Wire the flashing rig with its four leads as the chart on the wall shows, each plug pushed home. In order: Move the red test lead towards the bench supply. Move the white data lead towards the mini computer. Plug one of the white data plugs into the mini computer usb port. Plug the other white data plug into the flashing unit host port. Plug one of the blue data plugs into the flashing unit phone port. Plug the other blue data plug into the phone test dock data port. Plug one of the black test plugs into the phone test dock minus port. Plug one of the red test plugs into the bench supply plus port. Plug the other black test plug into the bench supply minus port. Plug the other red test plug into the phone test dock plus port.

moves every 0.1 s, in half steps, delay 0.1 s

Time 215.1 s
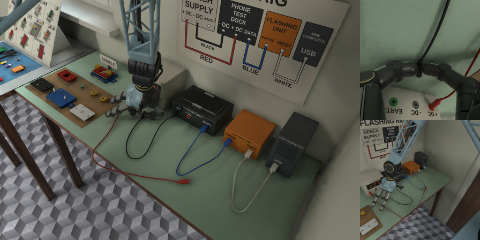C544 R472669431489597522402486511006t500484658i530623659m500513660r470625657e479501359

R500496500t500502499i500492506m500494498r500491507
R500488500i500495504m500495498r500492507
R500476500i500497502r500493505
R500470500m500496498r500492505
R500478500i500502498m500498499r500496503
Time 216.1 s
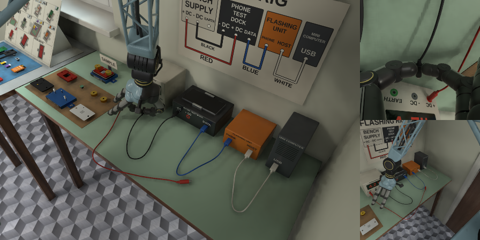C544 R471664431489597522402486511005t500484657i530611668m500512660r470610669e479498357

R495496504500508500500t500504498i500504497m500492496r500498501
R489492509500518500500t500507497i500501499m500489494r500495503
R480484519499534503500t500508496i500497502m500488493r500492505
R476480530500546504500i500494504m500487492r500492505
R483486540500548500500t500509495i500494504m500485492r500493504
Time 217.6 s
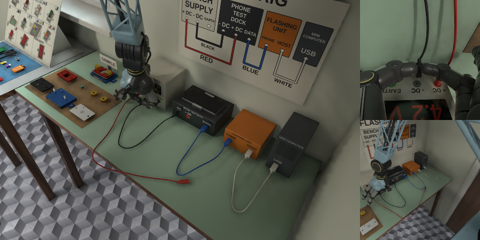C544 R469663444500597523415488550004t500484658i530597675m500511661r470595676e460492375

R514498518
R511498515
R507498512
R507498512
R507498510t500509494m500486491
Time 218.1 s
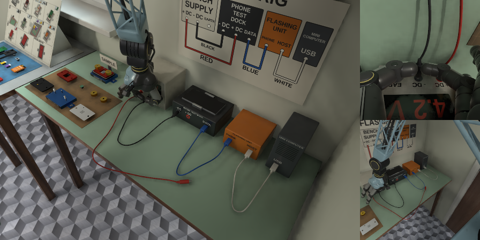C544 R472662447499597523415488550004t500484658i530595676m500511661r470594676e461494375

Rt500511494m500483490
R503498501t500512493m500481488
Rt500513491m500479486
R499500498t500515490m500477484
Rm500476483
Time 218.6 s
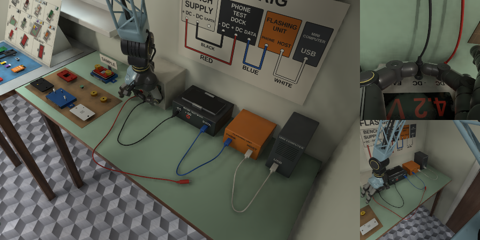C544 R473662448500597523415488550004t500484658i530595676m500511661r470594676e462494375

Rt500514491m500478485
Rt500511493i500497501m500483489r500497501
Rt500507496m500489494
R500498500t500502499i500499500m500496498r500499500
Rt500499500i500502499m500501500r500502499
hold
Rt500499500
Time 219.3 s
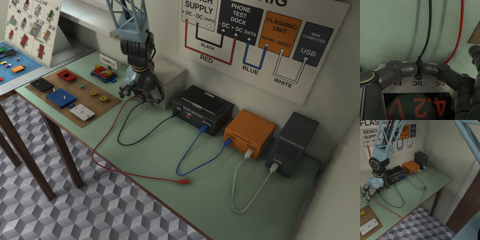C544 R473662448500597523415488550005t500484659i530593676m500512661r470593676e461494375

Rt500498500i500501500m500502500r500501500
Ri500514493m500504500r500514493
R500500500t500499500i500520489r500518491
Ri500517490m500502499r500522487
Ri500515490r500518488
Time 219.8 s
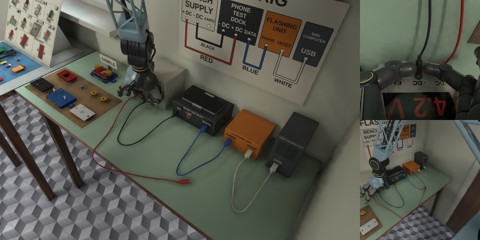C544 R473662448500597523414488550010t500482659i530605671m500515661r470604671e461494375

Ri500511491r500512490
R497500493500502500500i500510493r500507494
R493500490t500503499i500507495m500498500r500504496
R494500492500502500500t500506499m500495500
hold
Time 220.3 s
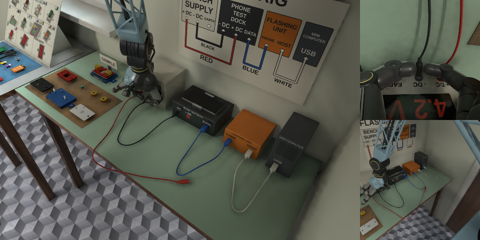C544 R472662447500597523415488551010t500482658i530622659m500515660r470622659e461494375

Rm500495500
Rt500499500m500495500
Rt500501499m500496498r500500501
Rt500503498i500499500m500495497r500497503
R502498504t500504498i500498502m500495497r500495504
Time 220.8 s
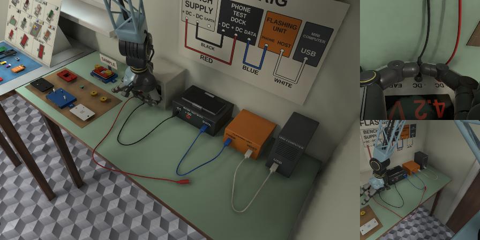C544 R472662446500597523415488552000t500486658i530623659m500508660r470625657e461494375

R502498506500502500500t500504498i500497502m500495497r500493506
R504498509i500499501m500494497r500492506
R504498509t500504498m500494497
Rt500505498i500501499m500493496r500494504
Rm500493496r500496503
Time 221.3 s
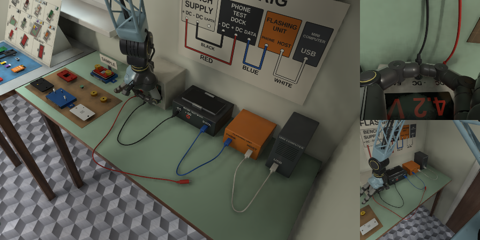C544 R472662448500597523416488552000t500488657i530617664m500507659r470616664e461494376

R498500496t500506498i500499501m500492496r500496503
R498500494t500506497i500497502m500491495r500497503
Rt500506497i500496503m500490495r500497502
R499500498t500507497i500497502m500489494r500497502
Rt500507496i500496502m500488493r500499501
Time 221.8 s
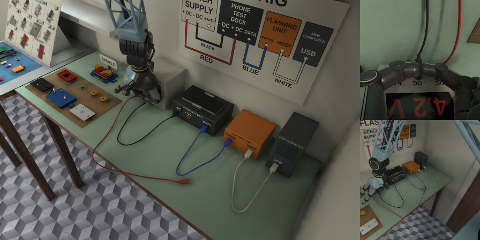C544 R472662447500597523416488552000t500489657i530615665m500507659r470611668e460494375

Rt500508496i500496503m500487493r500497501
hold
Rt500503497i500502499m500493495r500502498
Rt500496500i500509493m500503499r500512492
Rt500490502i500511491m500511501r500517488
Ri500511491r500514489
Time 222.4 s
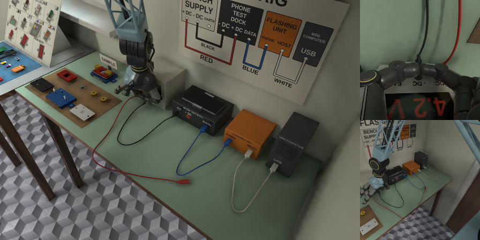C544 R472662447500597523416488552000t500488657i530613666m500507659r470611667e460494376

Rt500493501i500507494
Rm500504501
Rm500502500
hold
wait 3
R498504496507502501500
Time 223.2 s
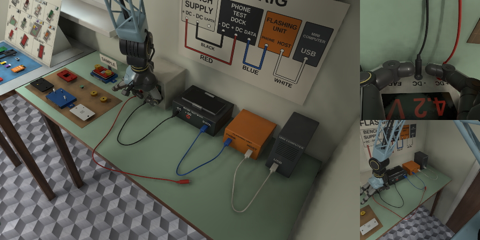C544 R472662447500597523416488552016t500480658i530625657m500519660r470625657e460494376

R497506493516502502500
R496510486523502503500
R494512487526502504500
R494514487523502503500
R495512489520502502500t500501500
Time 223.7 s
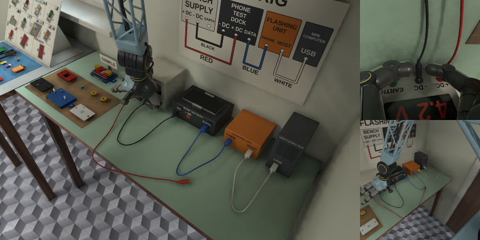C544 R471664446499592538417478551016t500480658i530625657m500519660r470625656e466495371

R494510492517502504500m500499500
R497510493514502503500
R500506496
R499504498504500500500
hold
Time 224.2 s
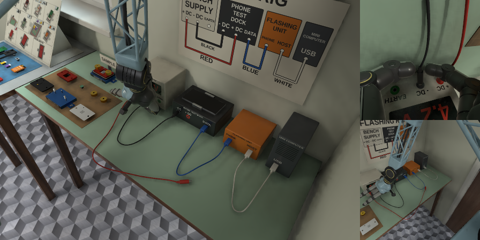C544 R470666444498588548418471549014t500480658i530625657m500518660r470625656e472498367

R501500497t500501500m500498500
Rr500500501
Rt500504498i500496503m500494497r500497503
Rt500502500i500500499m500498500r500500501
Rt500503499i500499501m500496498r500498502
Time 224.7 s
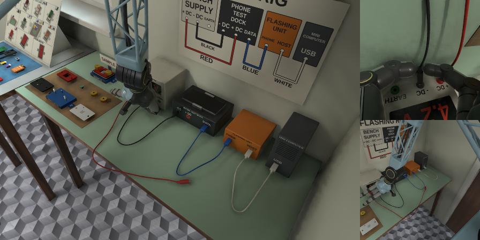C544 R470666444498587549418471549009t500482657i530623659m500514659r470624658e473499366

Rt500500501i500503498m500501502r500501499
Rt500503501m500497501
Rt500504501m500497502
Rt500505500m500495500
Rt500505500m500495500
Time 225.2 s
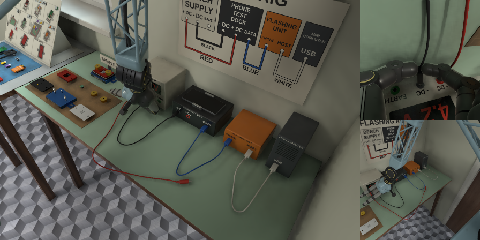C544 R470666444498587549418471549003t500485658i530625657m500512660r470622660e473499366

Rt500500499m500494500
Rt500502498m500496497
Rt500504498i500497502m500493496r500501499
Rt500505497i500496504m500493495r500499501
Rt500506498i500495504r500498501
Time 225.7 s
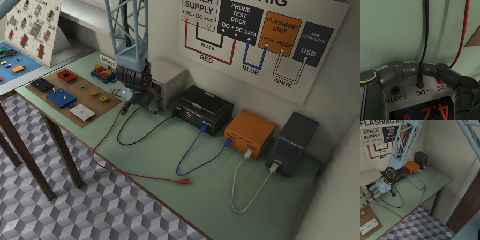C544 R470666444498587549418471549000t500487658i530624657m500509661r470622660e473499366

R500500500498500501500t500506497i500493506m500491495r500498501
R498496501492500501500r500498501
R498490501483498501500i500494504m500490494r500494505
R497486503478496501500t500507496i500498502m500489493r500493505
R500486504476496500500i500498501m500488493r500493505
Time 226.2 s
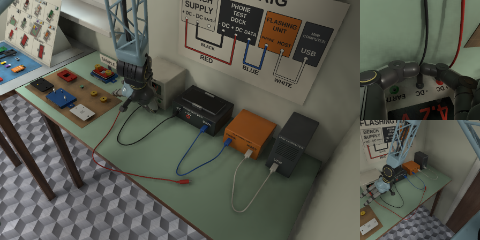C544 R470665444497591542418474551000t500487658i530614665m500509661r470617664e471497367

R501486506476496500500t500508495i500497502m500487492r500497502
R499486507476494500500i500499500r500497502
R499488507478496501500t500509494m500486491r500497502
R501490508480496500500
R502492510486498497500t500510494i500506496m500485491r500496502
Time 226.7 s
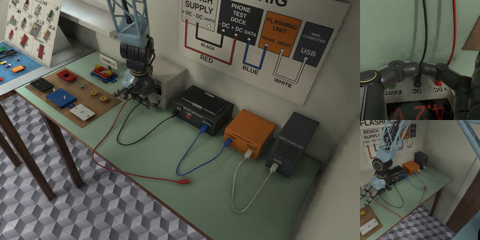C544 R470663444495597523416484552000t500487659i530609670m500509661r470610668e466495371

R503494512492498497500t500511493m500484490
R503496512497500497500i500504497m500483489r500497502
hold
Rt500512492m500482488r500497502
Rt500513492i500498501m500481488
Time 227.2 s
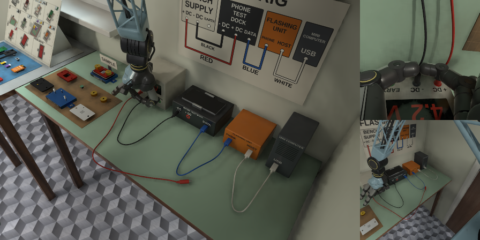C544 R470663445496599516416488552000t500487659i530613667m500508661r470606671e463495374

Ri500496503m500481487r500496502
Rt500514491i500495503m500480487
R504496509i500495503m500479486r500497502
R507496510504498498500
R507496512507496497500t500515490i500496502m500478485r500497502
R508496514510496493500i500495503m500477484
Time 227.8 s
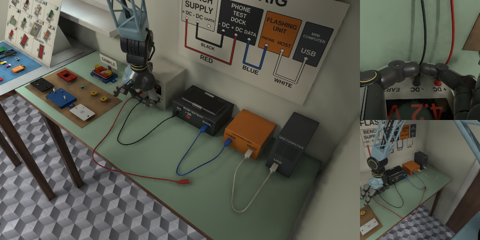C544 R470663445496598517416488552000t500487659i530607671m500508661r470601673e463495375

R506494515510498493500t500516489i500495503
R507494517t500517489i500494503m500476483r500498501
R510494518
hold
Ri500497501r500498500
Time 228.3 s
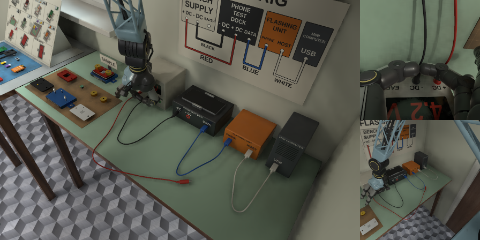C544 R470663446499598521415488551000t500487659i530599674m500508661r470599675e461494375

R507494510t500517488i500496501
R504496505r500498501
R502498499
R500498496
R498498496502500499500
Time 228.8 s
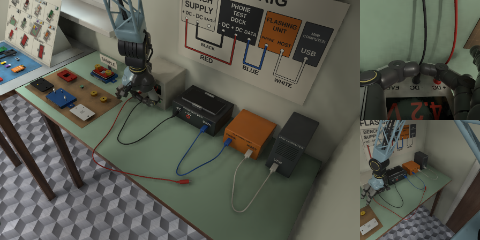C544 R470663446499598522415488551000t500487659i530594676m500508661r470596676e461494375

hold
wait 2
Rt500511491i500508497m500483488r500507496
Rt500501496i500519490m500497495r500520488
Rt500494499i500524486m500508499r500522487
Rt500493500i500519487m500510500r500519487
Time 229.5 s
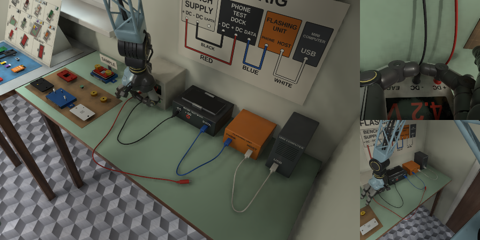C544 R470663446499597522415488551000t500487659i530602673m500508660r470602673e461494375

Rt500493500i500514489m500511501r500513489
Rt500496500i500508493m500506501r500508493
Rm500501500
R500498500
R499486498
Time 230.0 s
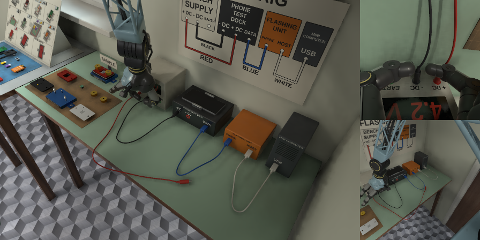C544 R470662445499597523415488551016t500480658i530624658m500519660r470624657e461493375

R499474492
R507468471500508500500t500501500
R518472446499516503500t500499500m500502500
R532484423499522503500
R541496408500526504500
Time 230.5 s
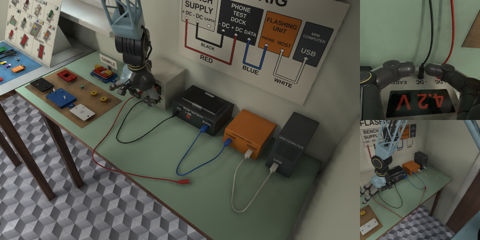C544 R471657440500597523418487555015t500480658i530624657m500518660r470625657e460488370

R544502400500530504500
R544502400500532504500t500499500
R544502400500530504500
R544502400500530504500
R544502400502530504500
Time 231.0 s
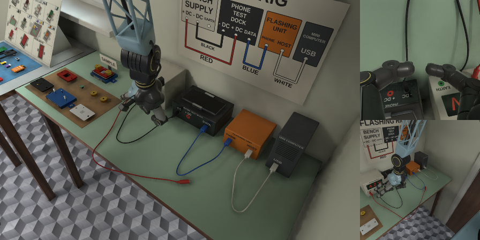C544 R482656415503597522435485574018t500479658i530624657m500520660r470625657e465483357

R544502400501530502500
R545502402501530502500
R545502402500530504500
R544502400500530504500
R544502400502530504500
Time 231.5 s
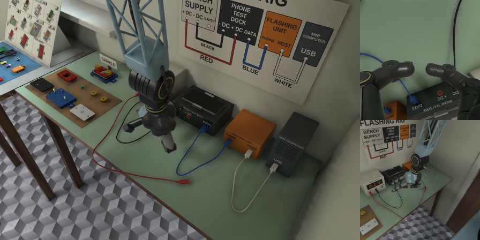C544 R493657390506597523457482589018t500479658i530624657m500520660r470625657e472480341

R542504401502530504500
R542504401502530504500
R540506411501528502500
R533510425501524502500
R520522455501514502500
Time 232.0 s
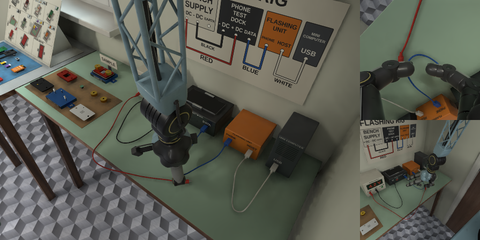C544 R504658365509597522483479596018t500478658i530624657m500520660r470625657e478480321

R509528481
R502520499
R499506503499500498500
hold
hold
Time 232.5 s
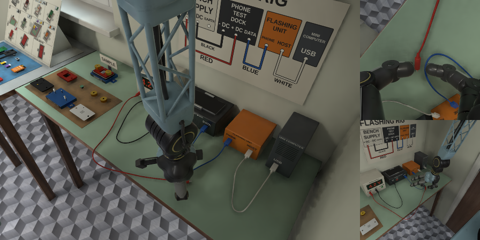C544 R507662359509597522489479597018t500478658i530624657m500520660r470625657e482484318

R501514502497496499500
R502528504496494500500
R502534504
R501530502500498500500
R499518498500498500500
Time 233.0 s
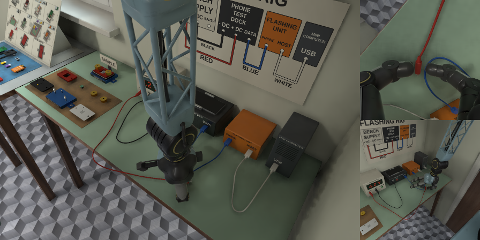C544 R507667360509597521486481597018t500478658i530624657m500520660r470625657e484487322

hold
hold
R498502501t500501501m500499500
Rt500504500m500495500
Rt500504501
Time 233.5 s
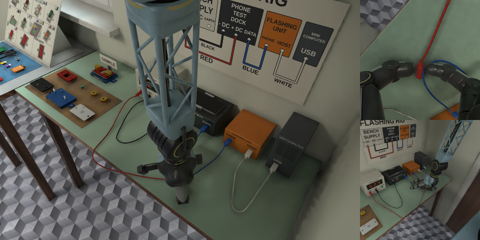C544 R507669360509597520486481597017t500479657i530624657m500520660r470625657e486489323

Rt500504500m500495500
Rt500503501m500495500
Rt500503500m500495500
Rt500503500m500495500
Rt500500499m500498499
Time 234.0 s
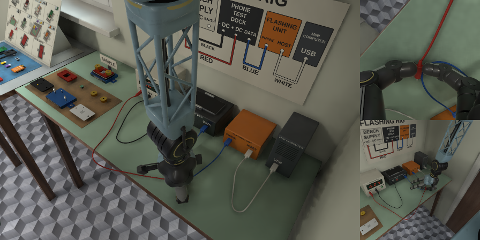C544 R507669360509597520486481597006t500483658i530624657m500513660r470625657e486489323

Rt500502498i500495504m500495497r500495504
Rt500503498i500493506m500495497r500493506
R500500500i500493506r500493506
R500494500i500492506r500492506
R500488500i500492506r500492506
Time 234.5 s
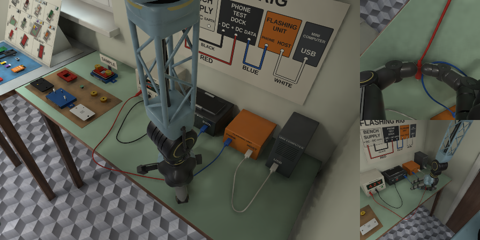C544 R507669360509597520486481597005t500484657i530620661m500512660r470620661e486489323

R500478500i500492506r500492506
R500472500i500492505r500492505
R500478500i500492505r500492505
Ri500493504r500493504
Ri500493504r500493504
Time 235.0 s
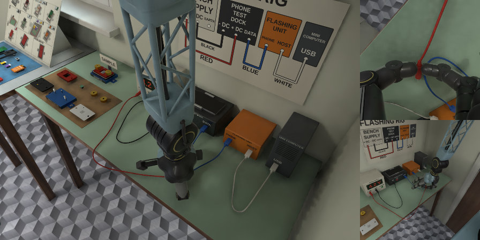C544 R507664360509597521486481597005t500484658i530607670m500512660r470607670e483485321

hold
R501498502t500505498i500498501m500493497r500498501
R498494512500494500500t500509495i500502499m500486492r500502499
R498488525500486500500t500514492i500501499m500478486r500501499
R495478548500474500500t500515491i500498501m500477484r500497501
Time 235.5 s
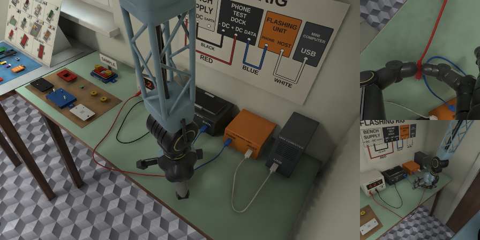C544 R507664360509597521484481597005t500484658i530601673m500512660r470602673e483485321

R494470568498464501500i500495502r500495503
R493476590498454501500i500494503m500476484r500495503
R492486602498448501500t500516490r500496502e511516519
R490496607499444503500i500497502r500496501e519530524
R490498609499444503500e524536525
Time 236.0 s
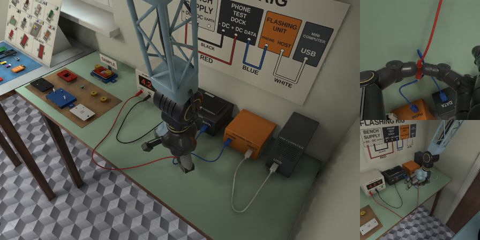C544 R505659376502598521457482589004t500484658i530597675m500512660r470598675e482485323

R490502609498444501500e527544527
R494504607498446501500e528548534
R500512596499458498500e520546546
R511518580498472494500e510540554
R516518556497484493500
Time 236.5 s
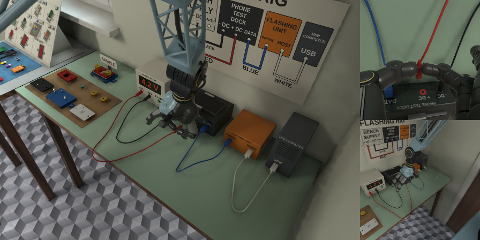C544 R503659406491598517419483556004t500484658i530595676m500512660r470595676e488495333

R518514536498494494500
R511508515498500496500
hold
hold
hold
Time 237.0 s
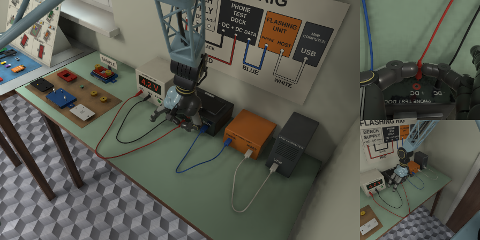C544 R507663414494599514415487550004t500484658i530595676m500512660r470595676e488500341

hold
R508498508
R513496516
R516496517
R511498515
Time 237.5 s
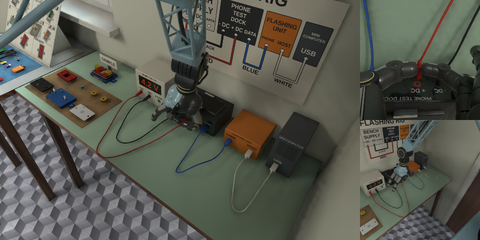C544 R508662416494599514415488550004t500484658i530595676m500512660r470595676e489501341

R509498511
R507498512
R507498510
hold
R502500506
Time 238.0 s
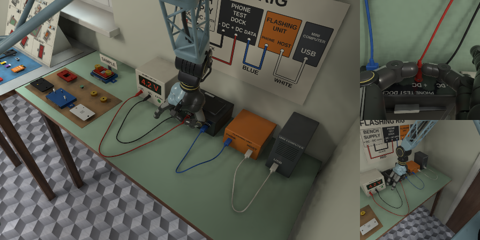C544 R510662418494599514415488551004t500485658i530595676m500512660r470595676e489502342

R502500504
hold
hold
R501500502t500508496m500486493
R499500498t500499500m500499500
R496502495m500501500
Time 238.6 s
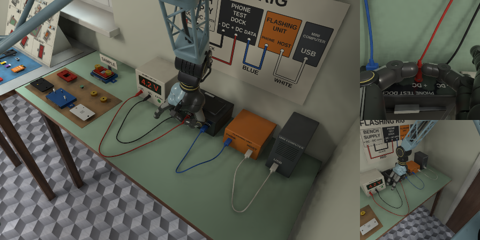C544 R510662418494599514415488551004t500485658i530595676m500512661r470595676e489502342

R492502492500498500500t500500499m500500499
R489504490502498499500m500501500
R489504490502498499500t500499500i500502499m500501500r500502499
Rt500498500m500502500
Rm500502500
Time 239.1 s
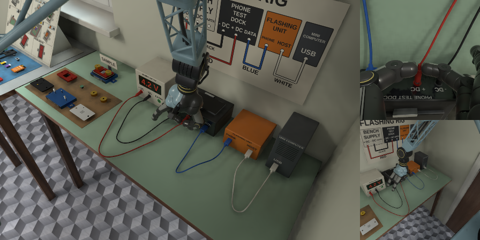C544 R508663416494599515414488549005t500484658i530595676m500512660r470595676e489501341

R498500501t500499500i500512493r500512494
Rt500505500i500528481m500495500r500529482
hold
Rt500505500m500494500
Rt500505500m500496500
